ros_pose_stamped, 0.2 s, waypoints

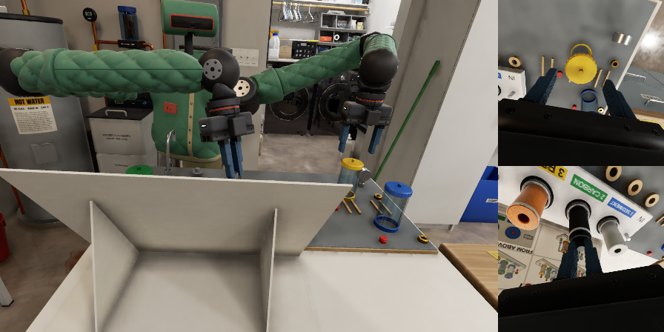R 638 383 1057, 18 25 -95, -82 57 0, 13. L 408 664 1068, 0 0 -100, -26 97 0, 74. Base. Camera 1135 521 1314, -88 -19 -43, -24 97 6
right_pose: {position: {x: 0.6379, y: 0.3827, z: 1.0566}, orientation: {x: -0.458, y: 0.875, z: 0.071, w: 0.142}}
right_gripper: {position: 0.0126}
left_pose: {position: {x: 0.4080, y: 0.6644, z: 1.0682}, orientation: {x: 0.130, y: -0.991, z: 0.002, w: 0.000}}
left_gripper: {position: 0.0737}
base: {forward: 0.0000, left: 0.0000, turn_left: 0.000}

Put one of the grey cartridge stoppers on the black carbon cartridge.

right_pose: {position: {x: 0.6379, y: 0.3825, z: 1.0493}, orientation: {x: -0.458, y: 0.875, z: 0.072, w: 0.142}}
right_gripper: {position: 0.0001}
left_pose: {position: {x: 0.4081, y: 0.6643, z: 1.0681}, orientation: {x: 0.130, y: -0.991, z: 0.002, w: 0.000}}
base: {forward: 0.0000, left: 0.0000, turn_left: 0.001}
